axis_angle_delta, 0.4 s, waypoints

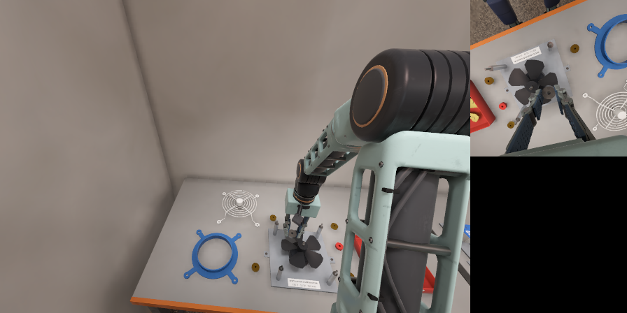R 435 -20 948, 0 0 -100, 7 100 0, 29. Base. Camera 7 144 1574, 81 9 -59, 11 -99 0

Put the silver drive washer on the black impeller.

position: -1.4 -4.4 -0.5; rotation: -0.03 -0.01 1.00 7.4; gripper: 2.3
base: 0.0 0.0 0.0
